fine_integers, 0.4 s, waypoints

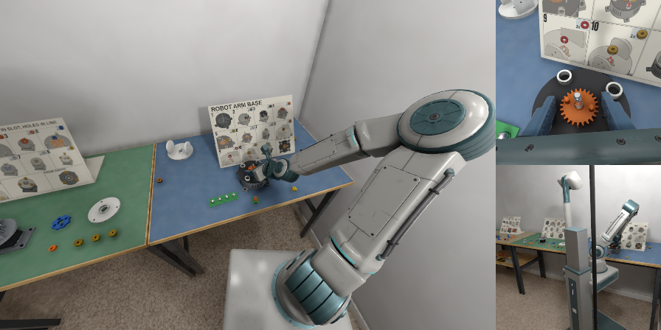R 493 147 73, 58 50 -64, 66 -75 1, 61. Base. Head 2 48. Camera 2 153 643, 67 2 -74, 4 -100 0
49345,14669,7312,-24377,-9277,-11383,6063,0,0,0,350,8375

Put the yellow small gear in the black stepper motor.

49345,14669,7912,-24253,-9337,-11314,6553,0,0,1,344,8347
